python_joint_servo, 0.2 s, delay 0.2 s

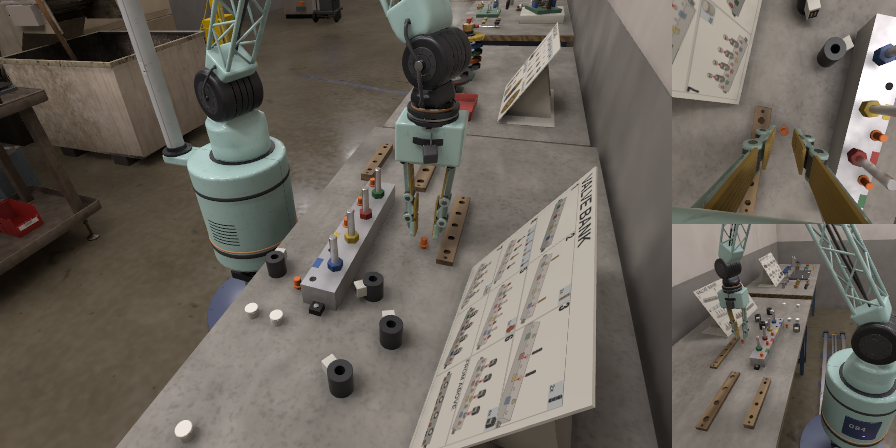R joints 108 30 121 1 30 68, -169 -600 63, 0 0 -100, -6 100 0, 34. Torso joints 37. Base. Camera -866 -736 582, 72 36 -59, 40 -91 -7
arm.servo_j([1.893, 0.517, 2.107, 0.009, 0.516, 1.180])
arm.gripper.move(0.034)
torso.move(0.037)
base.move(0.000, 0.000, 0.000)

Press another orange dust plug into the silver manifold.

arm.servo_j([1.894, 0.553, 2.120, 0.011, 0.467, 1.178])
